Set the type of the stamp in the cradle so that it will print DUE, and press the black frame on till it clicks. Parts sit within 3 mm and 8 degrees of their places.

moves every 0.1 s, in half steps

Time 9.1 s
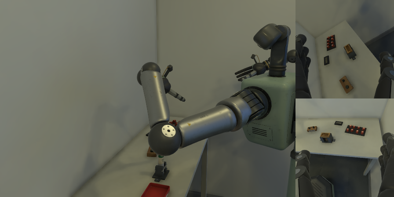C514 R637564631413546516520503598126t500425645i523574647m500574647r477574647e753556566 L522562544549541577564543436126t500576645i523426647m500426647r477426647e507574427

R502498499 L502498499
R502496499 L502496499
R502490499e500492500 L502490499e500492500
R502482499e500482500 L500482497e502482499
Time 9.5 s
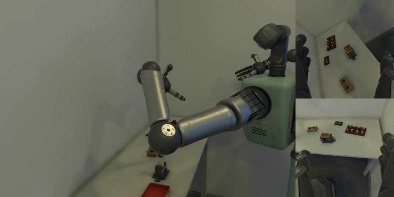C514 R637563631413546516520503598126t500425645i523574647m500574647r477574647e753555566 L522561544549541577564543436126t500576645i523426647m500426647r477426647e507573427

R502472499e500472500 L500472497e502472499
R500464497e500468500 L502464499e500466503
R500458497e500468503 L502458499e496468508
R502460499e500468503 L502458499e498468507
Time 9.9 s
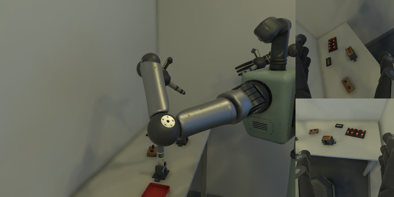C514 R637555631413546516520503598126t500425645i523574647m500574647r477574647e753549566 L522552544549541577564543436126t500576645i523426647m500426647r477426647e506567427

R502464499e501466502 L502464499e500468503
R502460499e500462500 L503460497e501462502
R503462497e500460500 L503462497e502460499
R503460497e500460500 L500460497e502458499
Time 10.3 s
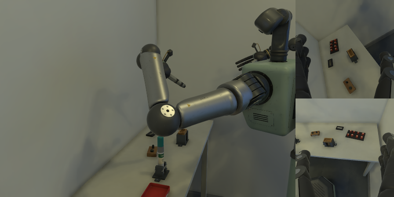C514 R637547631413546516520504598126t500425645i523574647m500574647r477574647e753541566 L523544544549541577564543436126t500576645i523426647m500426647r477426647e506559428

R502454499e500456500 L502454499e500456500
R502460499e500460500 L502460499e500462500
R502464499e500464500 L502464499e500464500
R500462497e500464500 L502462499e500464500
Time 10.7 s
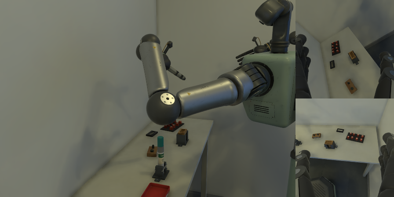C514 R637538631413546516520503598126t500425645i523574647m500574647r477574647e753532566 L523536544549541577564543436126t500576645i523426647m500426647r477426647e506550428

R500466497e500468500 L500464497e500468503
R502468499e501468502 L500468497e500470500
R502464499e501464502 L502464499e502464499
R502458499e500460500 L503458497e503458500
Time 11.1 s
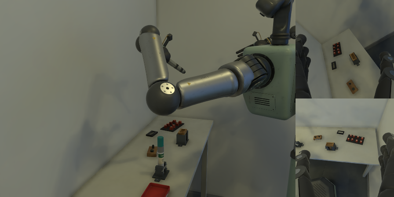C514 R637531631413546516520503598126t500425645i523574647m500574647r477574647e753524566 L522528544549541577564543436126t500576645i523426647m500426647r477426647e506542428

R503460497e500460500 L503458497e500460500
R503456497e500458500 L502456499e498460501
R500460497e500462500 L502462499e500462500
R500468497e500468500 L500468497e500468500
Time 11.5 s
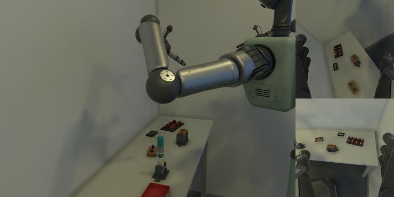C514 R637522630413546516520503598126t500425645i523574647m500574647r477574647e753516566 L522520544549541577564543436126t500576645i523426647m500426647r477426647e506534428

R502466499e501468502 L500466497e500468500
R502462499e500464500 L502462499e500464503
R502462499e500462500 L503462497e500462500
R502466499e500464500 L503466497e502466499
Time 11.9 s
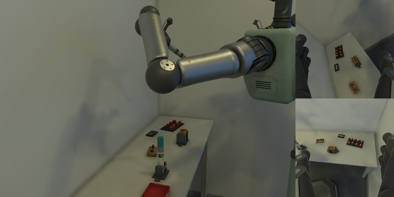C514 R637515631413546516520503598126t500425645i523574647m500574647r477574647e753508566 L522512544549541577564543436126t500576645i523426647m500426647r477426647e506526428

R502464499e500466500 L502464499e501466502
R503466497e500468500 L502466499e498468501
R503464497e501468502 L500464497e500468500
R500460497e501462502 L502460499e500462500
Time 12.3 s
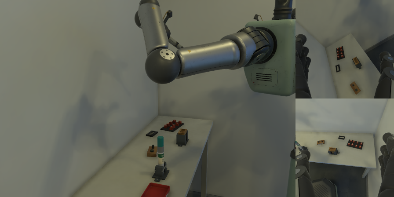C514 R637507631413546516520503598126t500425645i523574647m500574647r477574647e753501566 L522505544549541577564543436126t500576645i523426647m500426647r477426647e506519428

R500462497e500460500 L503462497e500462500
R502464499e500462500 L503462497e500464500
R502464499e501468502 L500464497e500466503
R502464499e501466502 L500464497e500464500
